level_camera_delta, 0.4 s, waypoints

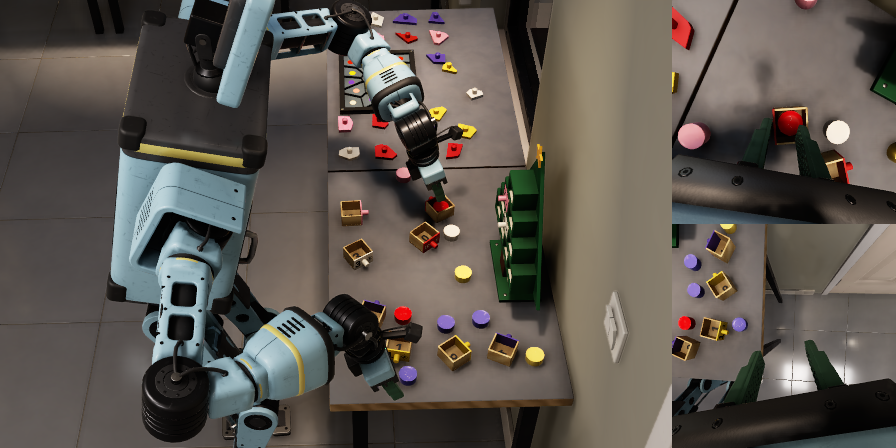R 58 1440 942, 34 94 9, 26 0 -97, 50. L 188 1575 1535, 28 96 7, 25 0 -97, 30. Base. Camera 1639, -2 74 67, 100 3 0

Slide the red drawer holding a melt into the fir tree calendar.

R500500500 L494506515501549487500
